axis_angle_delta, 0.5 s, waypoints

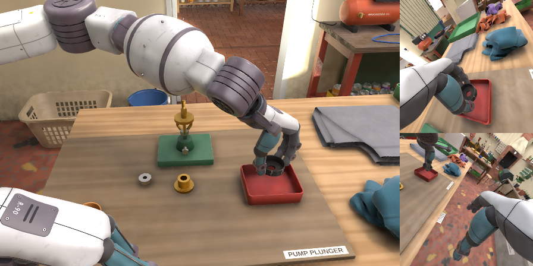R 684 -201 217, 0 0 -100, 100 0 0, 119, tips 21 -14 152, 30 130 154, 6 130 155. L 1001 152 96, 0 0 -100, -82 -57 0, 49, tips 21 -21 153, 34 -91 155, 9 -90 154. Camera 812 -402 581, 3 81 -58, 100 -3 0

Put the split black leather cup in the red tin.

right position: 0.0 0.0 0.0
left position: -0.2 -0.9 -2.7; rotation: 0.79 0.60 0.06 0.3; gripper: 3.4; thumb: 0.1 -0.8 -0.1; index: 0.0 0.3 0.0; middle: 0.0 0.3 -0.1
